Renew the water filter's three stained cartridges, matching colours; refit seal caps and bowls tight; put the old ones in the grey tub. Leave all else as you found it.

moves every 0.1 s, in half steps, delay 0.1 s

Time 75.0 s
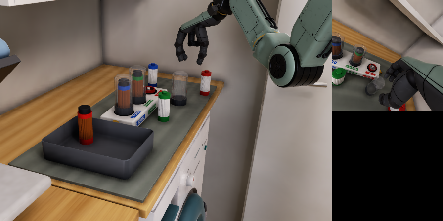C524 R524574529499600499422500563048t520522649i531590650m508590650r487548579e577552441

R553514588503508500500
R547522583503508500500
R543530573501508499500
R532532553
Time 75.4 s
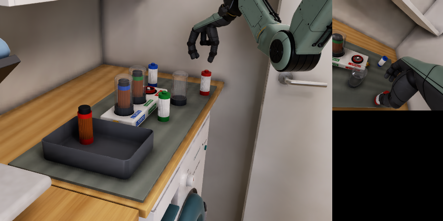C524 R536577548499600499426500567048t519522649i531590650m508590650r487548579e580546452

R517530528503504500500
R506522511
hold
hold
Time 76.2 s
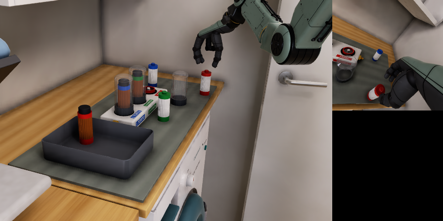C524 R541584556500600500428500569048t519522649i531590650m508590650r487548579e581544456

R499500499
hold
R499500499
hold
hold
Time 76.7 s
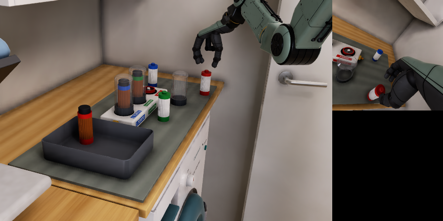C524 R540584556500600500428500569048t519522649i531590650m508590650r487548579e581544456

R500512500t500501500i500499500m500499500
R501526501t500504500i500497500
R500538500t500501500i500499500
R499544501
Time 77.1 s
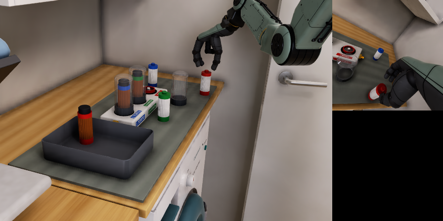C524 R540587556500600500428500569045t520524649i531588650m508589649r487548579e581544456

R500544500
R500538500
R500528500
R500518500
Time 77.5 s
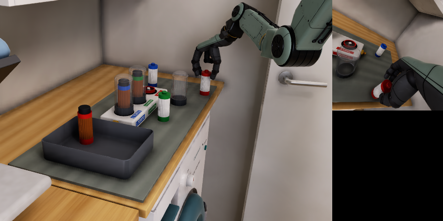C524 R540597556500600499428500569046t519524649i531588650m508589649r487548579e581545455

R500508500
hold
hold
Rt500501500i500497500m500499500
Rt500505500i500494500m500496500
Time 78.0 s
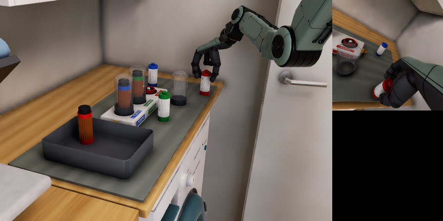C524 R540598556500600500428500569046t519524649i531588650m508589649r487548579e581545455

Ri500494500m500496500
Rt500504500i500494500m500496500
Rt500504500i500494500m500496500
Rt500504500i500494500m500496500
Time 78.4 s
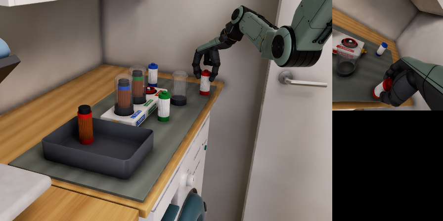C524 R540598556500600500428500569034t520529649i531580650m508583649r487548579e581545455

Rt500501500i500494500m500496501
Rt500499500i499499500m500496501
Ri499500499m500495500
Rm500494499
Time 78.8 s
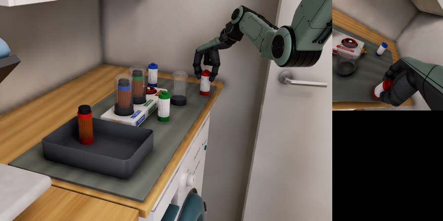C524 R540598556500600500428500569031t519528649i531577651m508579650r487548579e581545455

Rt500504499i500497499m500499499
Rt501511498i500494499m500497499r500500499
Rt501516497i499492499m500495498r500500496
Rm500494498
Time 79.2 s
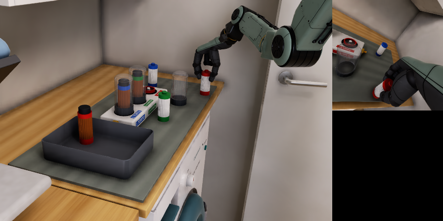C524 R540598556500600500428500569029t520529649i531576650m508577650r487548579e581545455

R500496500r500500496
R499480499i499492498r500500497
R492462500r500500497
R466450500500496500500r500501497
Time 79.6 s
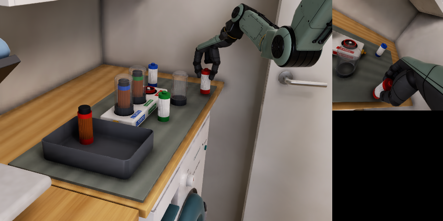C524 R540595556500600500428500569028t519529649i531576651m508577650r487549574e581545455

R438446496500494500500
R415456496500494500500r500501497
R404470493499492499500
R400476489500492500500r500501497
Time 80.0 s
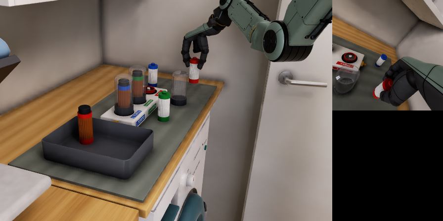C524 R526585556500600500425500566028t519529649i531576651m508577650r487550570e576542457

R403480480500494500500t501514497m500493498
R410480462500494500500t501516496i498491497m500493497r500502499
R416478445501492501500
R423478435501492501500
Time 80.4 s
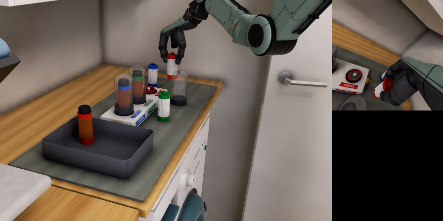C524 R505581550500600500422501562028t519529649i531576650m508577650r487552568e566539459

R429480430500494500500t502518496i499490497m499492497
R437490433499494501500t502519495
R448500441499494501500
R468512461m500492497
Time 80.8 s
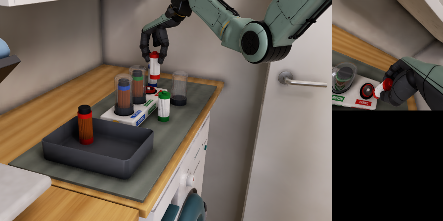C524 R490578536500600500419500558027t519530649i531576650m508577650r487552568e561542452

R486518483500498500500
R496514496
hold
hold
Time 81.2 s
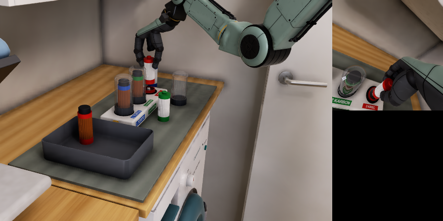C524 R486581532500600500418500557027t519530649i531576650m508577650r487552568e560543448

hold
R500502500
R497506500
R496508499
R497510497
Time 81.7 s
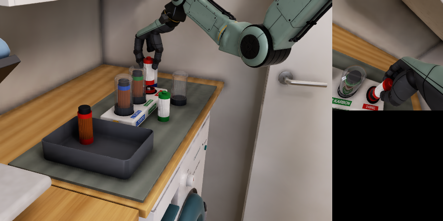C524 R486582532500600500418500557027t519530649i531576650m508577650r487552568e559543448

R499512499
R500510500
R500510500
R501510499
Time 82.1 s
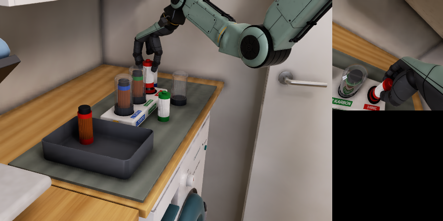C524 R486584532500600500418500557027t519530649i531576650m508577650r487552568e559544448

R501512499
R500512500
R500510500
R500510500i498489497
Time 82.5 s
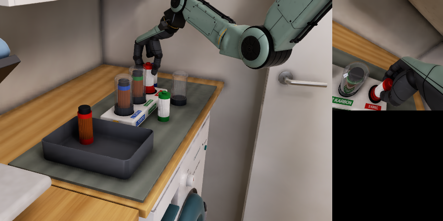C524 R486587532500600500418500557027t519530649i531576650m508577650r487552568e560544447

R500510500
R500510500
R500508500
R500506500
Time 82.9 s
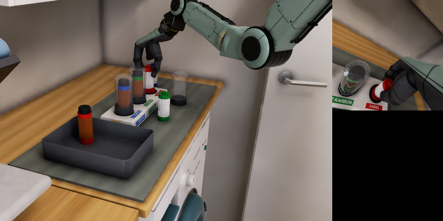C524 R486589532500600500418500557027t519530649i531575650m508577650r487552568e560544447

hold
hold
R499500501
hold
hold
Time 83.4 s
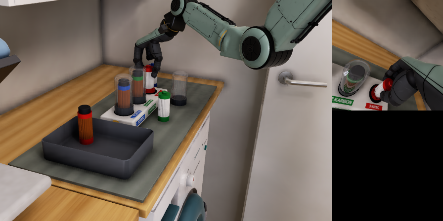C524 R486589532500600500418500557027t519530649i531575650m508577650r487552568e560544447

hold
R500500500
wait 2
Rt502519496i498489496m500493498
Rt502516497i498490497m500494498
R500502500t501507499i499496499m500497499
Rt500500499i500501500m500500499
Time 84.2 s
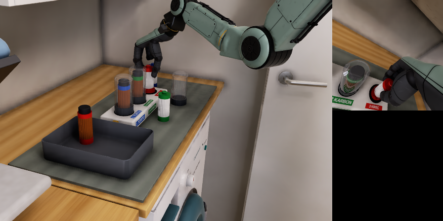C524 R486589532500600500418500557028t519529649i531575650m508577650r487552568e560544447

R500504497t500500499m500501500
Rt500500499i500501500m500501500
Ri500501500m500501500
Rt500498500i500503500m500503500
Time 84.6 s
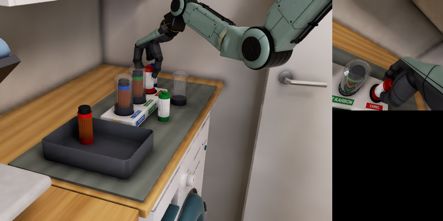C524 R486589532500600500418500557031t519527648i531577650m508578650r487552568e560544447

Rt500495501i500507500m500508500r500499502
Rt500491501i500512500m500511500r500498506
Rt501494501m500508500r500499506
Rt501498500r500499507
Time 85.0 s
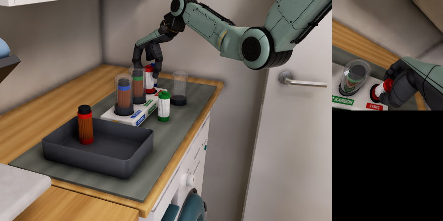C524 R486589532500600500418500557044t519522649i531585650m508586650r487551570e560544447

Rt500502500r500499506
Rt500503500r500498504
Rr500499502
R500498500
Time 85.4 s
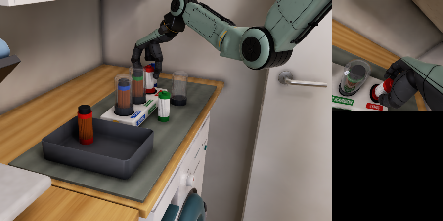C524 R486589532500600500418500557049t520522649i531590650m508590650r487549579e560544447

Rr500500501
R500496500
R500484500
R500466500
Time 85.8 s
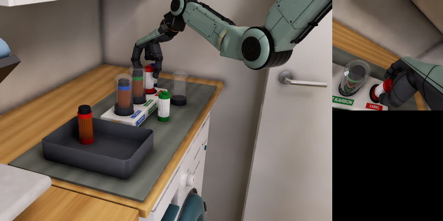C524 R486588532500600500418500557048t520522649i531590650m508590650r487549580e560544447

R499438496500498500500
R494416489
R483418463500496500500
R470438435499492499500
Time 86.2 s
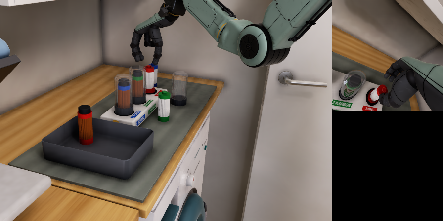C524 R485574530499600501417499556048t520522649i531590650m508590650r487549580e559543448

R460464413499492499500
R456486403497492500500
R455500399497492500500
R455502402499492499500
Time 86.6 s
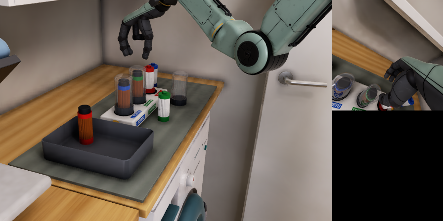C524 R475567508500600500414499551048t520522649i531590650m508590650r487549580e556547439

R456504403499492499500
R456504403500492500500
R455502402499492501500
R455502402497492500500
